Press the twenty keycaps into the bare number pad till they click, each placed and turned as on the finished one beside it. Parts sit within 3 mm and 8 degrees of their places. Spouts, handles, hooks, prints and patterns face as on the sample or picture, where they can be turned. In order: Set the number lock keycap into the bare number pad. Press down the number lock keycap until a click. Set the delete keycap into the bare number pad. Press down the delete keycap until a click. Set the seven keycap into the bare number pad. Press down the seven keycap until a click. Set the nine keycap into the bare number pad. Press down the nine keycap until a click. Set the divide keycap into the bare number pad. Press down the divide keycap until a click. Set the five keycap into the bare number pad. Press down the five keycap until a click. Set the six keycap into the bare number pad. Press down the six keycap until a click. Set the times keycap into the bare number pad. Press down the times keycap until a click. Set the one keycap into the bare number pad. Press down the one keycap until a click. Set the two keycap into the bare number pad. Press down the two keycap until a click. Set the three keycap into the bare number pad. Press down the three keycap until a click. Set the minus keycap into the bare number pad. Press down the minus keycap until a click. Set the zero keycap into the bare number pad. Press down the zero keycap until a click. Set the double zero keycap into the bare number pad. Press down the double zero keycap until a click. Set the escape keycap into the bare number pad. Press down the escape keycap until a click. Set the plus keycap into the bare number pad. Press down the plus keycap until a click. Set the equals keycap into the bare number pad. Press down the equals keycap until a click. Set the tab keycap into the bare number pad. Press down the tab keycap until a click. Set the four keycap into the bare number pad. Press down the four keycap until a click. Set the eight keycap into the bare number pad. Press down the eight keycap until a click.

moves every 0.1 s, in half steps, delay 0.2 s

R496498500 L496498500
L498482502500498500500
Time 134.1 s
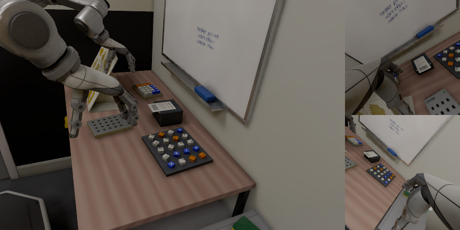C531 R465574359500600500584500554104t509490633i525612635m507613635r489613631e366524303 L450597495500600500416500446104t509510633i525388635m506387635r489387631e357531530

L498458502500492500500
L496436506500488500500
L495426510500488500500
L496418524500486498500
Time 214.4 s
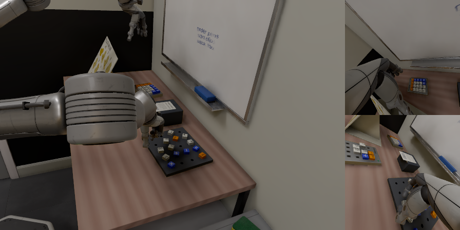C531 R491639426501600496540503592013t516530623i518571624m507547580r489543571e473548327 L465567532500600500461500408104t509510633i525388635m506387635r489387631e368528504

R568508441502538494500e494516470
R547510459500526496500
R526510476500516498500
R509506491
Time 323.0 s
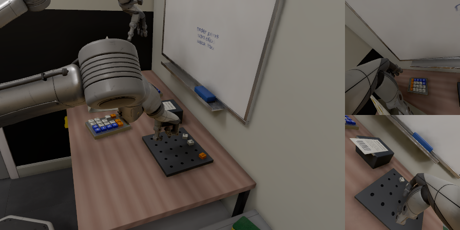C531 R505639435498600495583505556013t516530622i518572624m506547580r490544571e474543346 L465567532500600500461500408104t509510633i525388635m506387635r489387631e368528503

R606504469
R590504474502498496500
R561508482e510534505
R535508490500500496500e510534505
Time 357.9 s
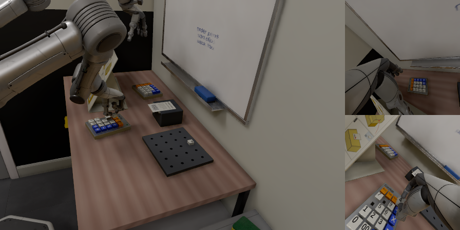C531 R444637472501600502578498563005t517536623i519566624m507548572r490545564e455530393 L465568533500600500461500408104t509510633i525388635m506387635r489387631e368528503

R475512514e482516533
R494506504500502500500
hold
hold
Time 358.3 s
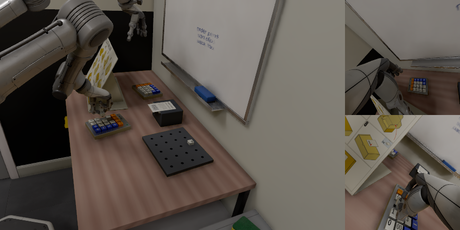C531 R432641479502600502587498550005t517536623i519566624m507548572r490545564e446533407 L465568533500600500461500408104t509510633i525388635m506387635r489387631e368528503

hold
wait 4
R500498496
hold
hold
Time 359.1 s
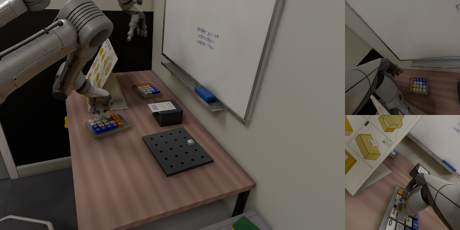C531 R432641479502600502586497550005t517536623i519566624m507548572r490545564e446533407 L465568533500600500461500408104t509510633i525388635m506387635r489387631e368528504

R500498498
hold
R500506498
R498518498502500502500
R498524496502500504500
R500520496
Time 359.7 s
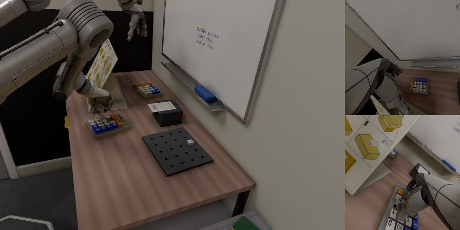C531 R432641479502600502586497550005t517536623i519566624m507548572r490545564e446533407 L465568533500600500461500408104t509510633i525388635m506387635r489387631e368528504

R500512498
R498508498
R498506498
hold
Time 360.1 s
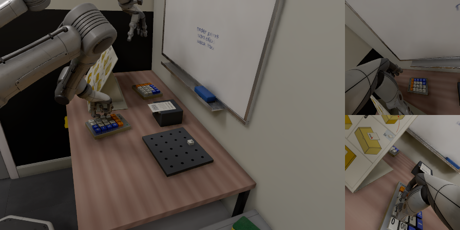C531 R432646479500600503586499550005t517536623i519566624m507548572r490545564e448537408 L465568533500600500461500408104t509510633i525388635m506387635r489387631e368528504

Rt500505498i500497499
hold
hold
Rt500502499i500498499
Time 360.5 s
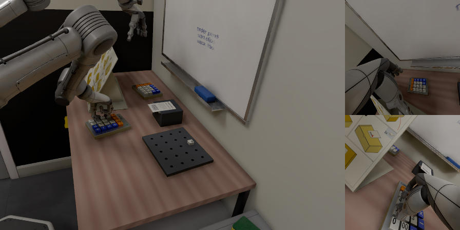C531 R432647479500600503586499550005t517536623i519566624m507548572r490545564e448538408 L465568533500600500461500408104t509510633i525388635m506387635r489387631e368528504

R500500498t500499500i500499500
R500498498i501500500
Rt500499501i500501500
R498492498t500497500i500502500m500500501r500500501
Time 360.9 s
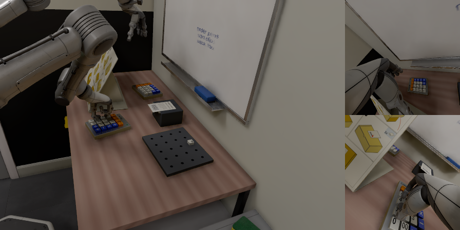C531 R432647479500600503586499550005t517536622i518567624m507548572r490545564e448538408 L465568533500600500461500408104t509510633i525388635m506387635r489387631e368528504

R498488496t499495500i499505500m500499504r500499504
R495486492496500506500i499504500m500499506r500499505e496486494
R491486489491500511500m500500506r500499505
R487492487489500513500
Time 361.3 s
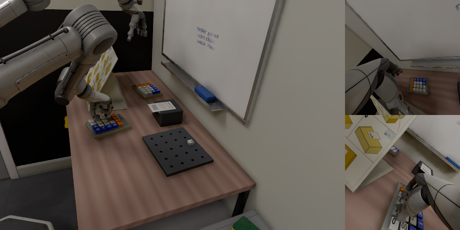C531 R432646479500600503586499550009t517533623i518569624m507547574r490544566e448537408 L465568533500600500461500408104t509510633i525388635m506387635r489387631e368528504

R487500487489500513500
R491510491491500509500r500500501
R496518496m500500501
R498526496
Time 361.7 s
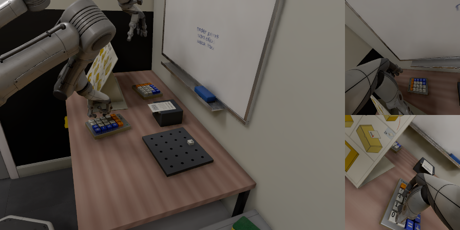C531 R429644476491600496586510550013t516530623i518572624m507547579r490543570e448535406 L465568533500600500461500408104t509510633i525388635m506387635r489387631e368528503

R498528496
R496526496
Ri499504504
Ri499504505
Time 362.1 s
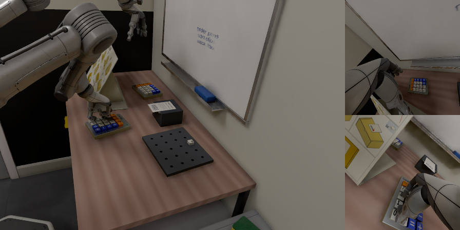C531 R430647476490599495586511550012t516530622i519568620m507547580r490543571e448537407 L465567532500600500461500408104t509510633i525388635m506387635r489387631e368528503

Ri499505505
R494518496i498506506
R498500494t500501500i498507507e498496500
R507480490i498508507e499480488
R541472481498500500500e514478469
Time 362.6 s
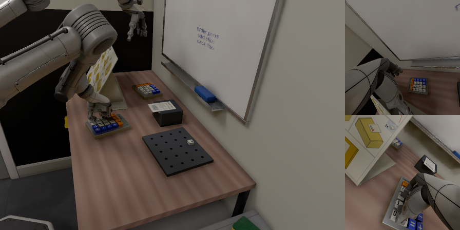C531 R430647476490599495586511549012t516530622i519568620m507547580r490543571e449537407 L465568532500600500461500408104t509510633i525388635m506387635r489387631e368528503

R576470473500502498500i499506502e530482450
R603476465500504496500i501498498e540488439
R617482460500506496500i501496497e542496437
R621486460500506496500i501496497e540500437
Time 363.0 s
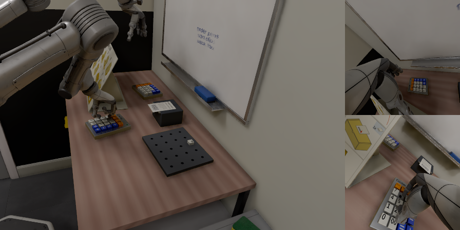C531 R438643473491599494586511549015t516530622i517576627m507547580r490543571e451533401 L465568533500600500461500408104t509510633i525388635m506387635r489387631e368528503

R621490460500504494500e536506440
R621492460500504494500e540518439
R619494460502506494500i500499500e547534433
R621496460502506494500e540536441
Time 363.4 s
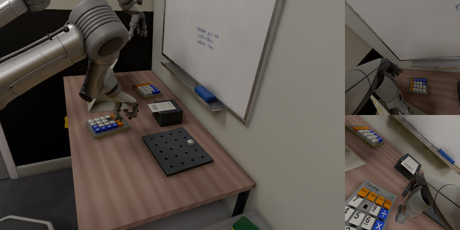C531 R463640465493600495588508546013t516531622i518572624m507547580r490543571e459532387 L465568533500600500461500408104t509510633i525388635m506387635r489387631e368528503

R621498462500506494500e538542444
R621496462500506494500e536546448
R621500460500506494500e527538458
R619502462500504494500e516526473
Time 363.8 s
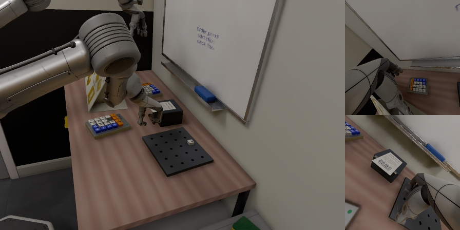C531 R489639458496600495590505543013t516531622i518571624m507547580r490543571e468538373 L465568533500600500461500408104t509510633i525388635m506387635r489387631e368528503

R617502464500504494500e513526483
R607504467502504494500e517540481
R590508470502504494500e519550483
R562512478500504496500e513542493
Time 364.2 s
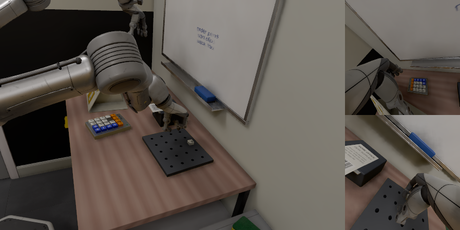C531 R515640450499600495592503540013t516531622i518571624m507547580r490543571e472544365 L465568532500600500461500408104t509510633i525388635m506387635r489387631e368528504

R535510488
R512504497
hold
hold
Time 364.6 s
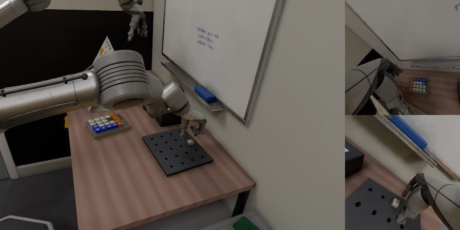C531 R530642445501600496593501537013t516531622i518571624m507547580r490543571e475551362 L465568532500600500461500408104t509510633i525388635m506387635r489387631e368528503

hold
R498498500
hold
hold
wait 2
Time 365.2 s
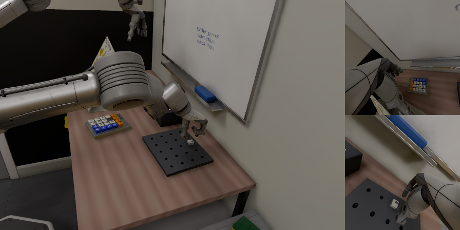C531 R530642445501600496593500537013t516531622i518571624m507547580r490543571e475551362 L465568532500600500461500408104t509510633i525388635m506387635r489387631e368528503

hold
R496498502
hold
R496498500
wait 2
R498518502500504500500
R498536506500508500500t500502500i500498500
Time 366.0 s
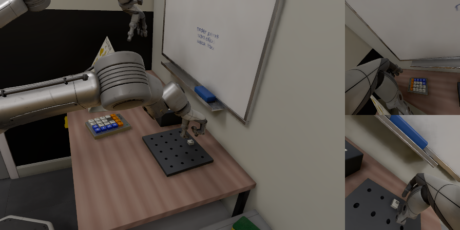C531 R530643445502600496593500537013t516531622i518571624m507547580r490543571e475551362 L465568532500600500461500408104t509510633i525388635m506387635r489387631e368528503

R498536506t501505500i501495500
R496520502i501495500
R496506500t501505500i501495500
Rt501505500i500495500
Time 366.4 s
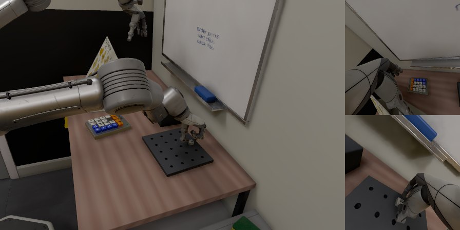C531 R530649446501600496594500534008t517534622i519568624m507547580r490543571e476555365 L465568533500600500461500408104t509510633i525388635m506387635r489387631e368528503

Rt500502500i500498499
Rt500503498i500496497m500500497r500500497
Rt500503498
Rm500500496r500500497
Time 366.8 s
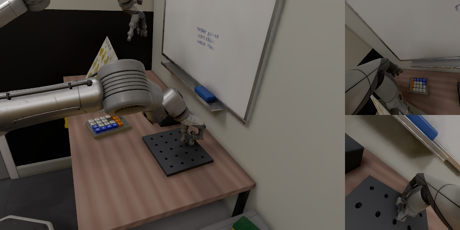C531 R530649446501600496594500534005t517535623i519566624m507547580r490543571e476556365 L465567532500600500461500408104t509510633i525388635m506387635r489387631e368528503

R498498498t500504499i500497499m500500497r500500497
R498492498t500504499m500500497r500500497
R498482498t500504499m500500497r500501497
R496464500e496482504
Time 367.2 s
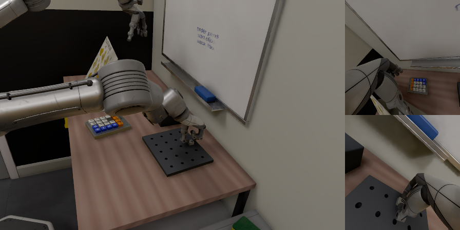C531 R530649446501600496594500534006t517535622i518566623m507547575r490543567e476556365 L465568532500600500461500408104t509510633i525388635m506387635r489387631e368528503

R490450503500496500500e492470497
R459444515502478498500e493464487
R422450527502458500500e494464476
R393460535502442500500e494468474
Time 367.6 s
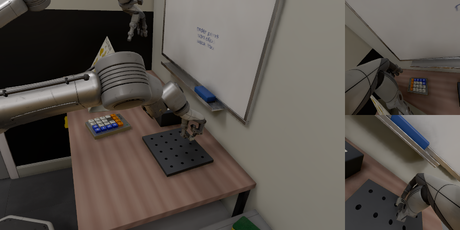C531 R528642447502600496593500537005t517535622i518566623m507547573r490544564e475552364 L465568532500600500461500408104t509510633i525388635m506387635r489387631e368528503

R379474540502432500500e495480480
R373486543502428502500e497488492
R373492543502428502500e496490504
R371498545504428504500e495490518
